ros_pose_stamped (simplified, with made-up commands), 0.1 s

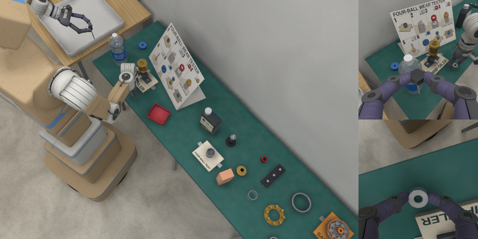R 345 -193 770, 0 0 -100, 58 82 -1, 23, tips 0 -20 145, 0 19 146. L 405 89 1064, 43 -69 -58, -85 -52 0, 13, tips 0 14 146, 0 -16 146. Base. Camera -211 -814 2274, 35 19 -92, 56 -83 3
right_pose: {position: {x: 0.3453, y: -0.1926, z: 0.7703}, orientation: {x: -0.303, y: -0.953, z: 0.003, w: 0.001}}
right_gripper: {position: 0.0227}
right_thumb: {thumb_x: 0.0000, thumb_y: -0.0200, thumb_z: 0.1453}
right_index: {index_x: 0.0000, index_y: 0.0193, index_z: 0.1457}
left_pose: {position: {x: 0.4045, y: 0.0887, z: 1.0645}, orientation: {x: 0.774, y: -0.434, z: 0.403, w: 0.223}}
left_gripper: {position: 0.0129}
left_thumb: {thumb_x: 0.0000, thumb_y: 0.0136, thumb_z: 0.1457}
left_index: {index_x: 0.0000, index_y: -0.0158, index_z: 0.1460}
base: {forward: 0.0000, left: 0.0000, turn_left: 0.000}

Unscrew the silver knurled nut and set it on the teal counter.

right_pose: {position: {x: 0.3453, y: -0.1923, z: 0.7562}, orientation: {x: -0.303, y: -0.953, z: 0.001, w: 0.002}}
right_gripper: {position: 0.0081}
right_thumb: {thumb_x: 0.0000, thumb_y: -0.0042, thumb_z: 0.1387}
right_index: {index_x: 0.0000, index_y: -0.0041, index_z: 0.1358}
left_pose: {position: {x: 0.4051, y: 0.0886, z: 1.0643}, orientation: {x: 0.774, y: -0.434, z: 0.403, w: 0.223}}
left_gripper: {position: 0.0000}
left_thumb: {thumb_x: 0.0000, thumb_y: 0.0008, thumb_z: 0.1400}
left_index: {index_x: 0.0000, index_y: 0.0031, index_z: 0.1381}
